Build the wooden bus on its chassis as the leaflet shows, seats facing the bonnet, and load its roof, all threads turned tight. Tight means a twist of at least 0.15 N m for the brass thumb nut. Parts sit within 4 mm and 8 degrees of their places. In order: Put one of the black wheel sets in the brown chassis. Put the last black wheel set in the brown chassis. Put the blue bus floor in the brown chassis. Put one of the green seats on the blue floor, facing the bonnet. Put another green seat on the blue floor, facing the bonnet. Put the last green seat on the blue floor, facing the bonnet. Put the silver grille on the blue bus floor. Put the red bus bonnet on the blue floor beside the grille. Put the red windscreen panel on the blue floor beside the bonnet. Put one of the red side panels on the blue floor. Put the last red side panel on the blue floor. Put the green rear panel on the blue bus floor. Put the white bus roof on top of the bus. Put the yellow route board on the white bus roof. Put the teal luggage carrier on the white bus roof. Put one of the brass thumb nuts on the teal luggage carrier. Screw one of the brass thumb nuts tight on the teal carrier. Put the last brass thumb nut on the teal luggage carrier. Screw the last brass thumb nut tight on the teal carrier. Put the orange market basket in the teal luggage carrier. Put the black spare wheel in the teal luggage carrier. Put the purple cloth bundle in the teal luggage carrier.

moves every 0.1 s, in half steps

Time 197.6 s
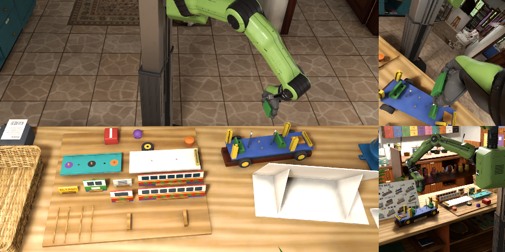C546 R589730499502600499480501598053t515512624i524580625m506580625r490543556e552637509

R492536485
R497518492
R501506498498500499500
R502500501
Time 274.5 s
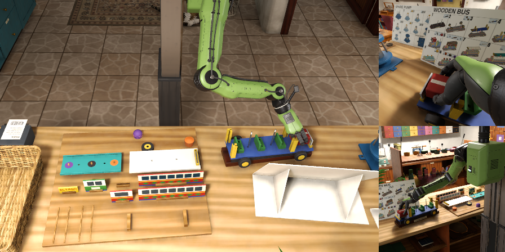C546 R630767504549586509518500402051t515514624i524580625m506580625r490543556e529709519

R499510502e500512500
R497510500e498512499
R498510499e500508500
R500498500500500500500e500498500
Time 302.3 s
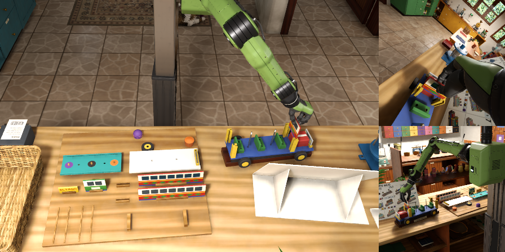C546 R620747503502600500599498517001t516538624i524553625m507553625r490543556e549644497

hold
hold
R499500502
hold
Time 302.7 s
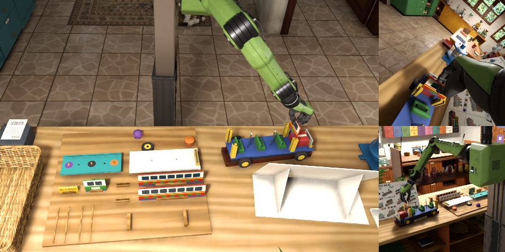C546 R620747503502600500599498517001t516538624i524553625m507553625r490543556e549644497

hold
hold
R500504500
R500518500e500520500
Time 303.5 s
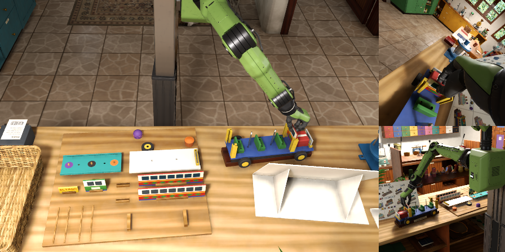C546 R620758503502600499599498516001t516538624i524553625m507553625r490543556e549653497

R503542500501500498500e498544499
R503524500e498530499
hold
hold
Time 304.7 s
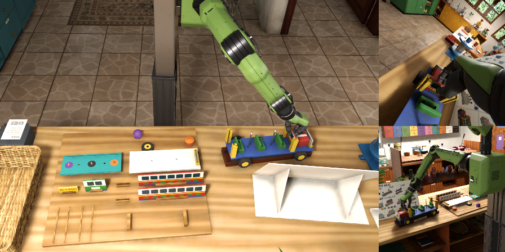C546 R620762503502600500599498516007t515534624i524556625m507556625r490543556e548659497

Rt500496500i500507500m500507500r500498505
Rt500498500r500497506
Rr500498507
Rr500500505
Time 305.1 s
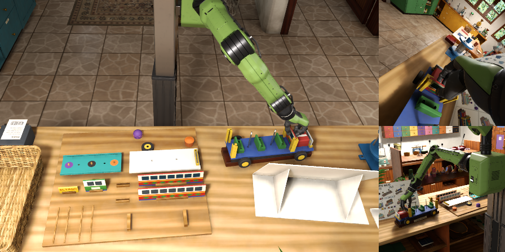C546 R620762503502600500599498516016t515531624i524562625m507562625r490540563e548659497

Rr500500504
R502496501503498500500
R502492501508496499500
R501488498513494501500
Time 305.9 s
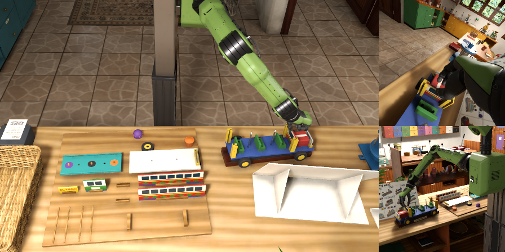C546 R621754503500598519596495527016t515531624i524562625m507562625r490540566e547659496

R509450492512480505500t500497500i500503500m500503500
R523456489493478502500
R533468489479476497500
R528478493480480496500
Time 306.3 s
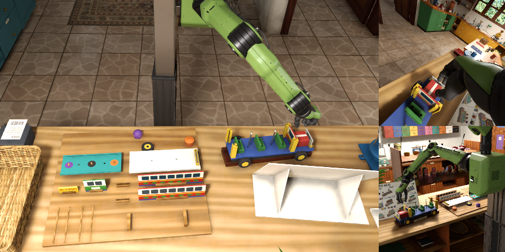C546 R625747501497599514591497541021t515529624i524565625m507565625r490540566e553653499

R511484496493488499500
R487484502517502505500
R469484508533512508500
R468488509534514506500
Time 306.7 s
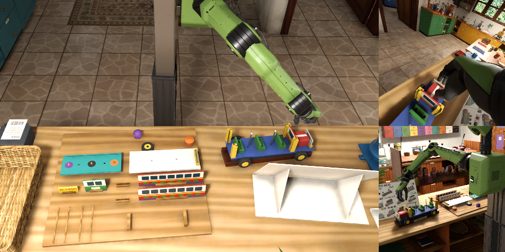C546 R623743502495597525592495540022t515528624i524565625m507565625r490540566e552654498

R476490509526510504500
R489494506514506502500
hold
hold
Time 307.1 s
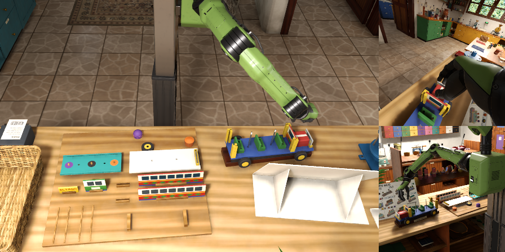C546 R621742503495594534593492536022t515528624i524565625m507565625r490540566e548656497

hold
hold
B496500500
B489500501
B480500501
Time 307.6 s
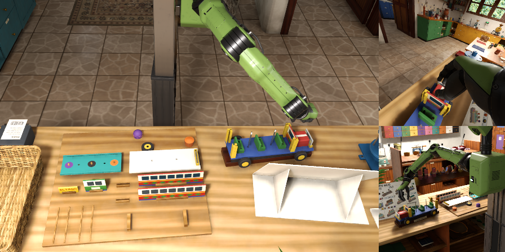C546 R620742503494594534593493536022t515528624i524565625m507565625r490540566e547656497

R493498502500500500500 B472500500
B465500499
B459500500
B453500501
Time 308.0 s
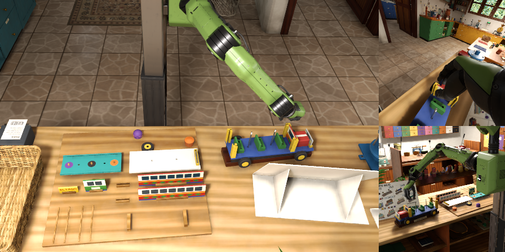C546 R609742505494594534593493537022t515528624i524565625m507565625r490540566e535656498

R500498500 B447500502
B441500503
B436500504
B433500505
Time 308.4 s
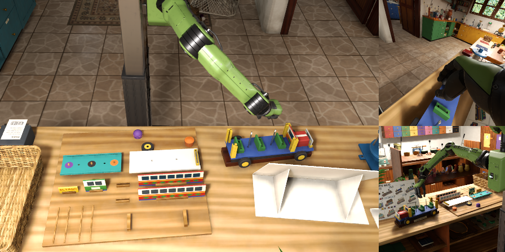C546 R584742506493594534592493539022t515528624i524565625m507565625r490540566e512656498

B431500506
B428500507
B426500507
B426500507
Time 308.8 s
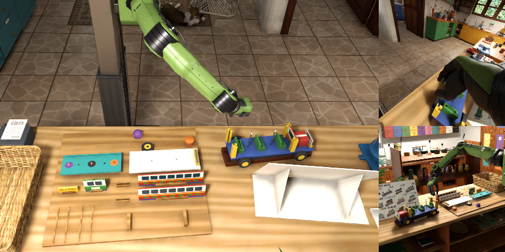C546 R556742508493594534591493540022t515528624i524565625m507565625r490540566e484656499

B427500507
B428500508
B431500508
B434500508
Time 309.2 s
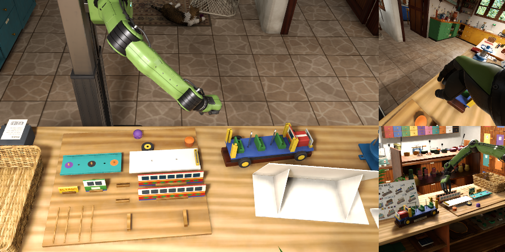C546 R527742509492594534590492542022t515528624i524565625m507565625r490540566e456656498

B437500507
B441500507
B446500506
B453500505
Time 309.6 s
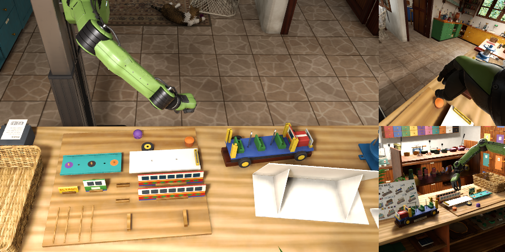C546 R504742510492594534590492544022t515528624i524565625m507565625r490540566e433656498

B459500505
B466500504
B473500503
B481500502
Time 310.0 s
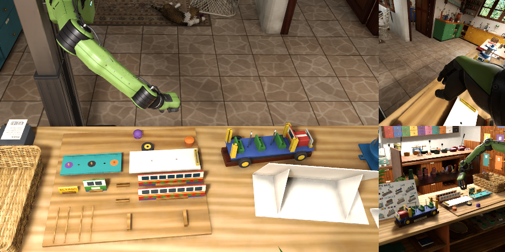C546 R490742510491594533589492545022t515528624i524565625m507565625r490540566e419656497

B489500501
hold
hold
B500500500
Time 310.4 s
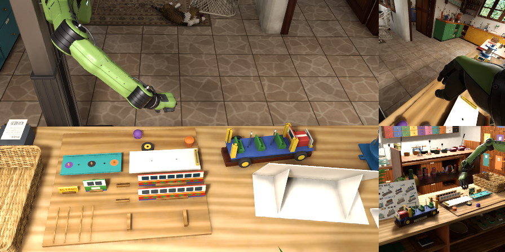C546 R487742510491594533589493545022t515528624i524565625m507565625r490540566e416656497

R500494500e500494500
R497480500e500482500
R497472500e500472500
R500476503e500476500
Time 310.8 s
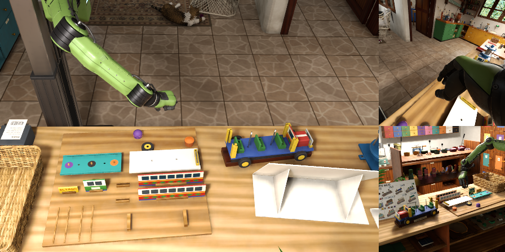C546 R487738510491594533589492545022t515528624i524565625m507565625r490540566e416653497

hold
R500498500
hold
hold
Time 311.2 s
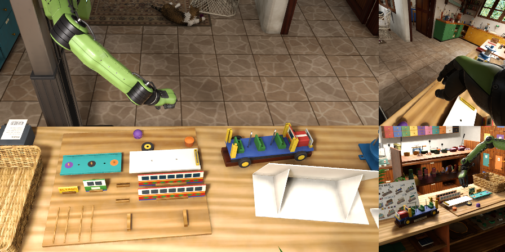C546 R487737510491594534589493545022t515528624i524565625m507565625r490540566e416652497

hold
R511494488497504495500
R521488473495510488500
R531482455490516481500
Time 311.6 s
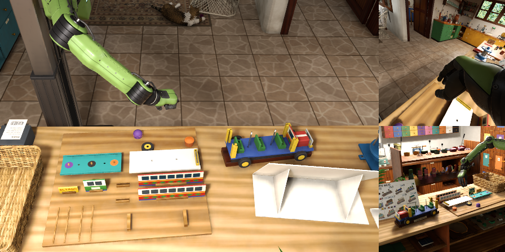C546 R489736508494594532590491543022t515528624i524565625m507565625r490540566e415652496

R539478444489520477500
R540474436487524475500
R537474434487526475500
R532474433487526475500
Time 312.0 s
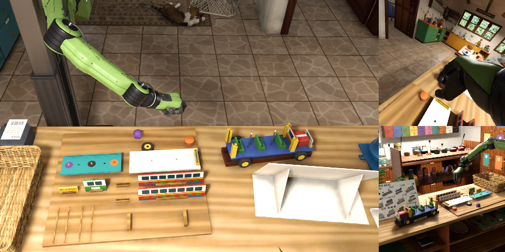C546 R498732496514596524593479530022t515528624i524565625m507565625r490540566e410655495

R530472433489526477500
R527472430489526477500
R524474428489526477500
R519472424489528479500
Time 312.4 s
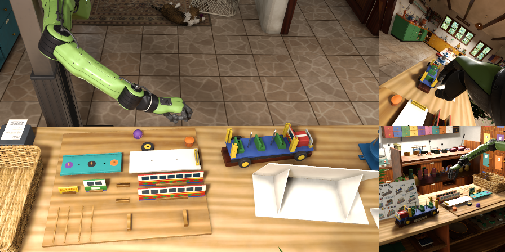C546 R505725479536593510592463513022t515528624i524565625m507565625r490540566e405660493

R515472423489530479500
R509474423490532481500
R505478425492532482500
R501480423492532482500
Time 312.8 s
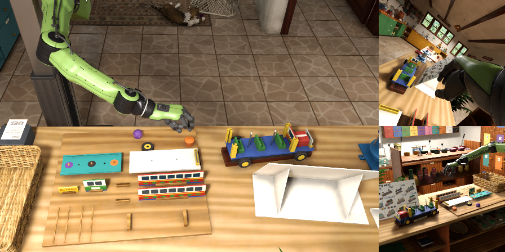C546 R508719462549587494587451496022t515528624i524565625m507565625r490540566e402665493

R498484424492534482500
R492488424493536483500
R486492422495538485500
R481496422498540487500
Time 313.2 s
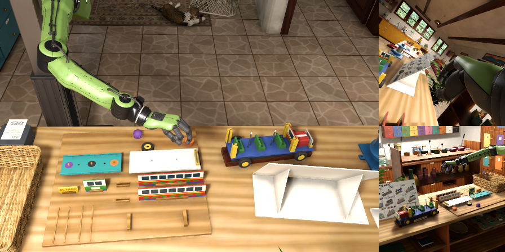C546 R507716446555581479578441479022t515528624i524565625m507565625r490540566e400673493

R477504424499542489500
R474512427501544490500
R473520434502544491500
R469528444505542494500
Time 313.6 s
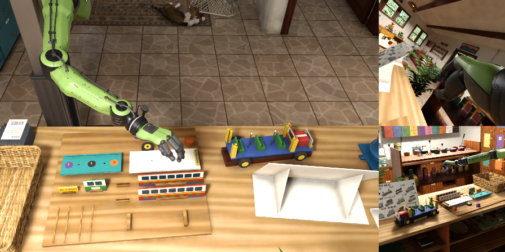C546 R501718428551577461561436454022t515528624i524565625m507565625r490540566e400683495

R468536451508542497500
R468546461511542499500
R471554472513542501500
R476560485516540503500
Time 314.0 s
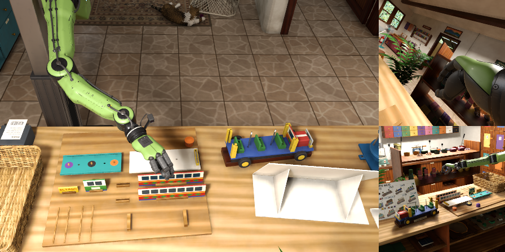C546 R494728419539580454543440433022t515528624i524565625m507565625r490540566e404692498

R481564497519538506500
R487566512522534508500
R492568525523532510500
R498568538525528511500
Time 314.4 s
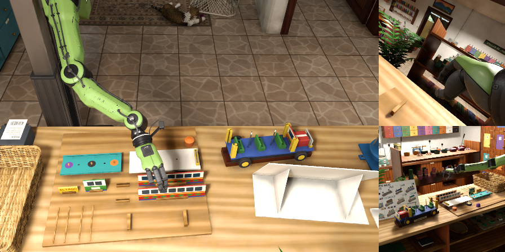C546 R490743421523588459526454415022t515528624i524565625m507565625r490540566e413701505

R505566549528526511500
R509560556526522512500
R514550557525516511500
R518544561523514513500
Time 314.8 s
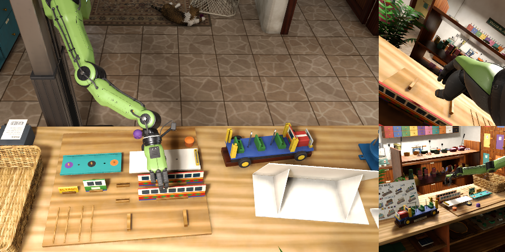C546 R492757433509596474515473405022t515528624i524565625m507565625r490540566e423705511

R519540567523512513500
R525534572525510514500
R525528572523508513500
R522520562520504510500
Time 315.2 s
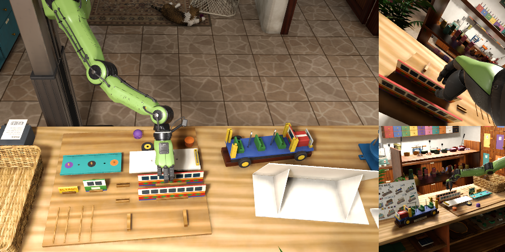C546 R496764448499600492510492401022t515528624i524565625m507565625r490540566e432706518

R516514546515502508500
R510506525507502504500
hold
hold
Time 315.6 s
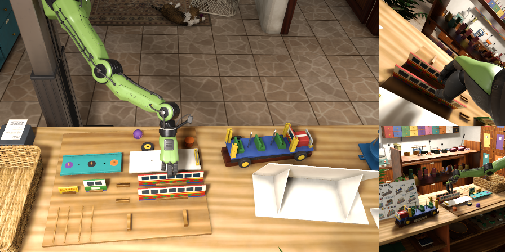C546 R498766455496600499508499400022t515528624i524565625m507565625r490540566e435706520

hold
R500518503501500498500
R500536503503498497500
R500542503501498496500
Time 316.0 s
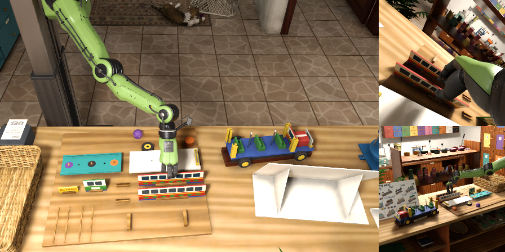C546 R498769455497600499509500400022t515528624i524565625m507565625r490540566e436706521

R500534500501498496500
R497520500
hold
hold
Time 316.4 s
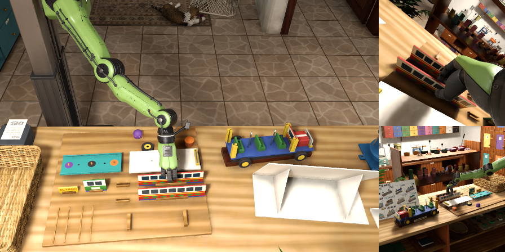C546 R498775455499600500510501401022t515528624i524565625m507565625r490540566e437706522

Rt500505500i500496500m500496500
Rt500506500i500495500m500495500
Ri500495500m500495500
Rt500505500i500495500m500495500
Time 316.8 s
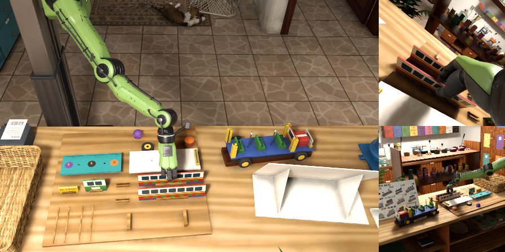C546 R498775455499600500510500401012t515533624i524561625m507561625r490540566e437706522

Rt500504500i500495500m500495500
Rt500504500i500494500m500495500
Rt499505500i500494500m500495500
Rt499505500i500494500m500494500
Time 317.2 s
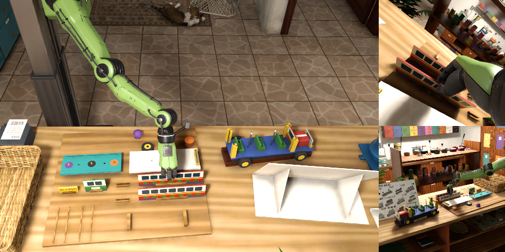C546 R498775455499600500510500401003t515537625i524554626m507555626r490540566e437706522

Rt500503499i499498499m500499499
Rt501508497i498497498m499498498r500501499
Rt502513495i498496497m499496497r500500497
hold
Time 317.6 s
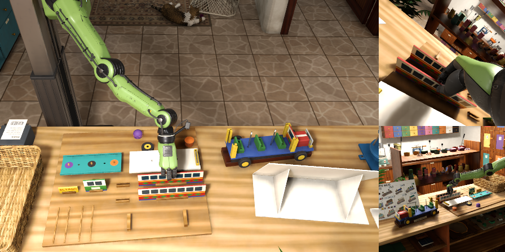C546 R498775455499600500510500400001t515539624i524555626m506555625r490540564e437706522

Ri499493498m500494497r500500497
Rt501511496r500500497
hold
Rr500500497
hold
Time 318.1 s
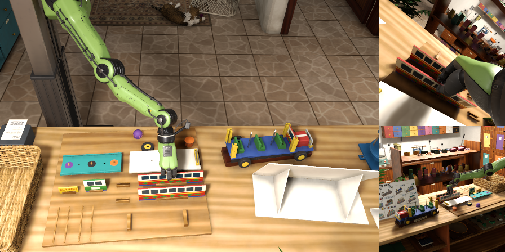C546 R497775455499600500510500400001t515539624i524554626m507554625r490540560e437706522

Rr500501497
R500490500e498494499
R500472500e498478499
R500456500r500501499e498464499
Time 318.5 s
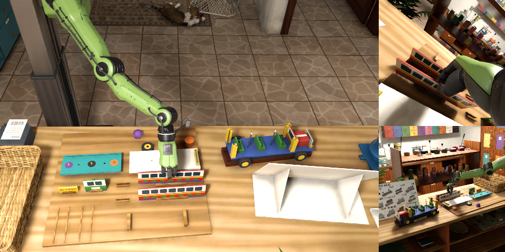C546 R498771455499600500510500400001t515539624i524554626m507554625r490541557e437704522

R499446502e497458497
R499446502e496456499
R499450502r500501499e498456499
R500458500e500456500
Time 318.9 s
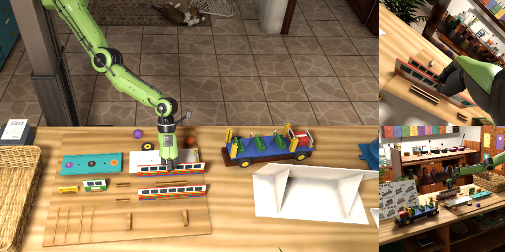C546 R498760455498600500510500400000t515539624i524554626m507554625r490543556e436695521

R500470500e503458503
Re502476501
hold
hold
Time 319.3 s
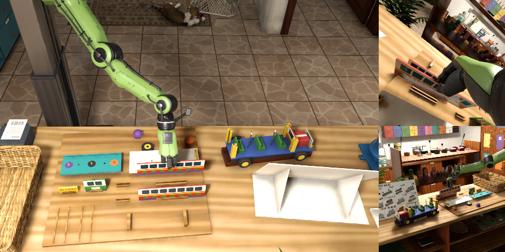C546 R498758455499600500510500400000t515539624i524554626m507554625r490543556e437689522

hold
hold
R506484508
R513470519499502502500
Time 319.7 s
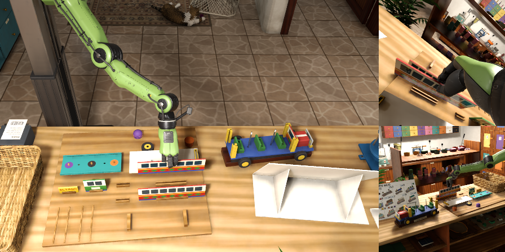C546 R498757456499600500510500400000t515539624i524554626m507554625r490543556e437690522

R524458542
R532454563498500499500
R535450579500496497500
R528450586501494498500
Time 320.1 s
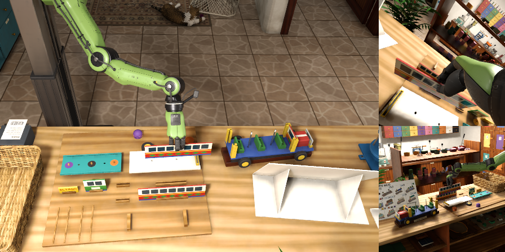C546 R505746470499600499511499401000t515539624i524554626m507554625r490543556e433695523

R521450588500492500500
R516450588500488500500
R510448589500486500500
R504448586500484500500t502512496i498493497
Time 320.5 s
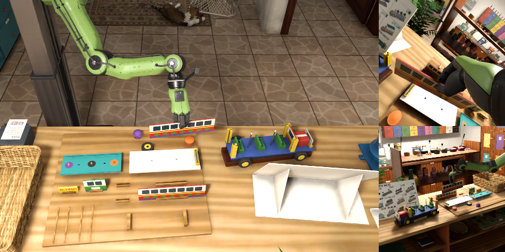C546 R507736486500600498518498402000t515539624i524554626m507554625r490543556e429700525

R500458569500486503500
R497472548500488503500
R500484527
hold
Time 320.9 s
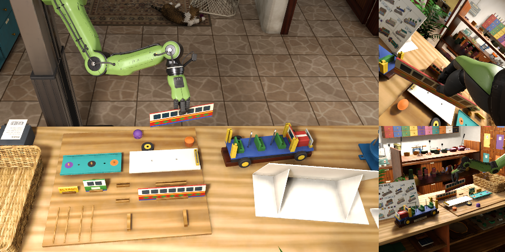C546 R506730497499600498526498403000t515539624i524554626m507554625r490543556e428702526

hold
hold
hold
hold
B502500500
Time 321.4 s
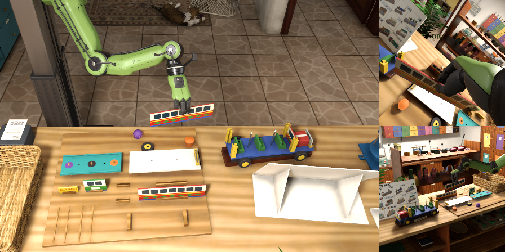C546 R506730497499600498526498403000t515539624i524554626m507554625r490543556e428702526

B509500499
B520500497
B530500495
B540500494
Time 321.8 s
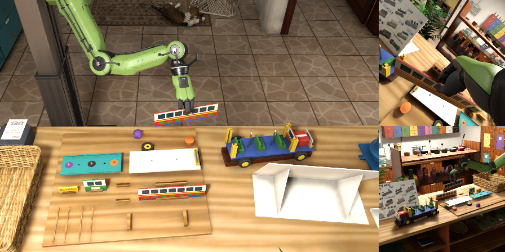C546 R512729496500600498525498403000t515539624i524554626m507554625r490543556e435702526

B548500493
B556500492
B561499491
B566499490
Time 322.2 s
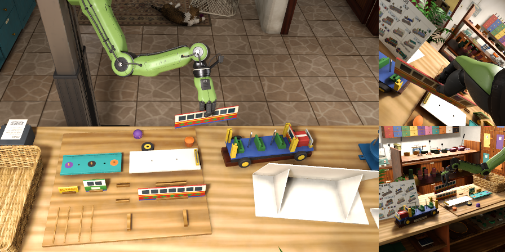C546 R532729495499600498523498403000t515539624i524554626m507554625r490543556e455702526

B569499491
B570499491
B569499490
B567499491
